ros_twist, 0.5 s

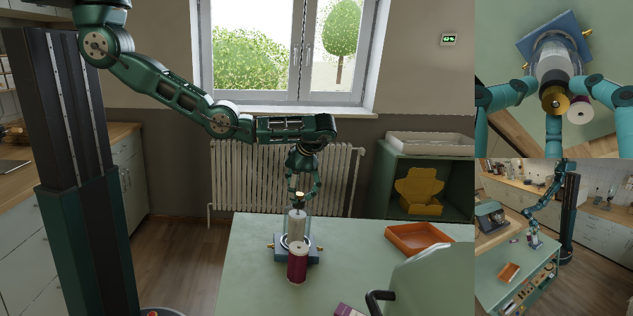R 556 210 215, 0 0 -100, 74 -67 0, 38, tips 0 -27 152, 23 13 153, -24 14 152. Base. Camera 680 -601 640, -35 87 -35, 93 38 0

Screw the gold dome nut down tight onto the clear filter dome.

twist: {linear: {x: 0.000, y: -0.001, z: 0.000}, angular: {x: 0.00, y: 0.00, z: -0.19}}
gripper: {position: 0.010}
thumb: {thumb_x: 0.000, thumb_y: 0.013, thumb_z: -0.005}
index: {index_x: -0.015, index_y: -0.008, index_z: -0.007}
middle: {middle_x: 0.015, middle_y: -0.008, middle_z: -0.006}
cmd_vel: {linear: {x: 0.000, y: 0.000}, angular: {z: 0.000}}
